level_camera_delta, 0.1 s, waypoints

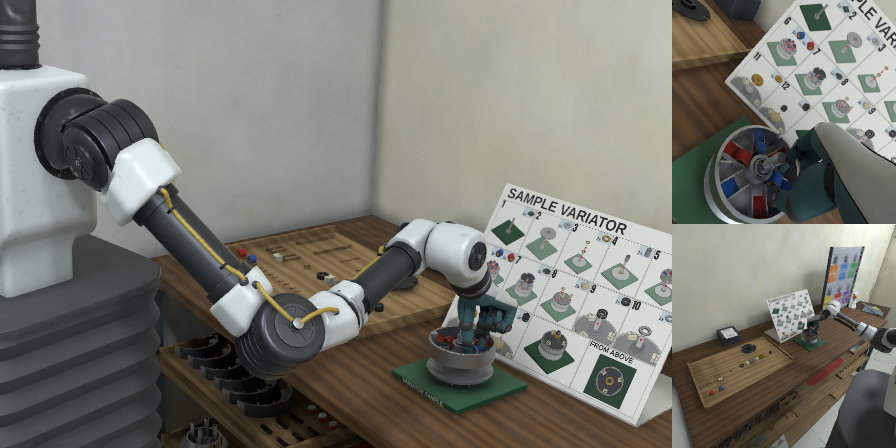R 257 683 1426, 1 100 0, 64 -1 77, 10, tips 16 30 124, 16 63 126, 7 45 63, -10 43 56, -22 42 51. Base. Camera 761, 1 32 95, 100 -4 0

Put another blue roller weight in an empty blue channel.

R498467503500501500502t500499500i500500500m500499501r500500500l501499501 B500500500
